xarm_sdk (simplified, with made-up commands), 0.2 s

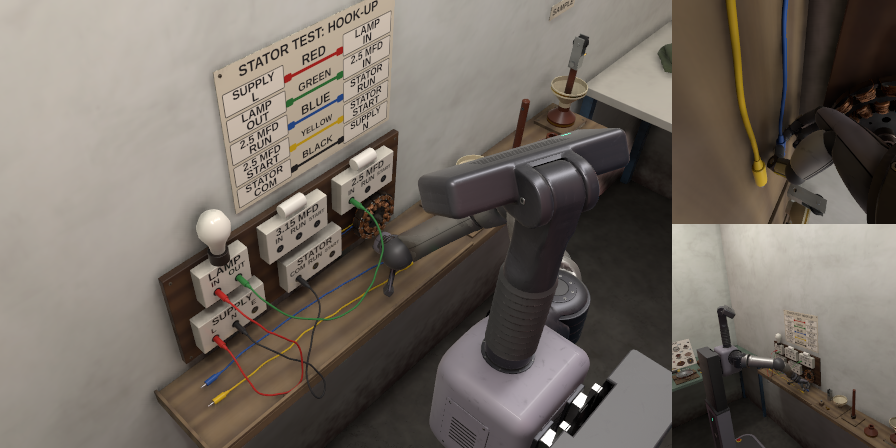R 532 -360 2, -6 -66 -75, 100 -1 -7, 2, tips 15 28 90, 15 49 91, 5 36 55, -8 34 50. Base. Camera -167 515 1181, 52 -50 -70, -70 -71 -1
arm.set_servo_cartesian([531.5, -359.8, 1.9, -174.5, 41.2, 93.2])
arm.set_gripper_position(22)
arm.move_thumb(14.8, 27.9, 89.6)
arm.move_index(15.3, 48.7, 90.8)
arm.move_middle(5.2, 36.5, 54.7)
arm.move_ring(-8.2, 33.8, 49.5)
base.move(0.0, 0.0, 0.0)

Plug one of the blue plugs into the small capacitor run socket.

arm.set_servo_cartesian([531.7, -359.9, 1.6, -174.4, 41.2, 93.3])
arm.set_gripper_position(0)
arm.move_thumb(14.9, 32.4, 87.6)
arm.move_index(15.5, 45.2, 88.9)
arm.move_middle(5.2, 37.0, 53.5)
arm.move_ring(-8.2, 34.8, 47.8)
